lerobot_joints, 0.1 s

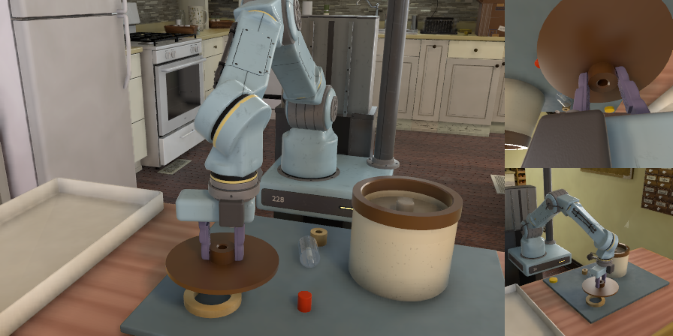R joints 3 50 12 67 -32 76 -27, 698 31 906, -1 0 -100, 26 -96 0, 35. Torso joints 468. Camera 1270 251 1249, -89 -30 -34, -32 95 0
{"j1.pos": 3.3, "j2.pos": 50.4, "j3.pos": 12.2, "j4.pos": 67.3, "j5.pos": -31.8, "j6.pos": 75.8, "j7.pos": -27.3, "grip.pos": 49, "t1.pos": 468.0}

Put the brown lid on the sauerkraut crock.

{"j1.pos": 2.1, "j2.pos": 45.2, "j3.pos": 14.4, "j4.pos": 70.8, "j5.pos": -33.2, "j6.pos": 78.1, "j7.pos": -26.6, "grip.pos": 0, "t1.pos": 467.4}
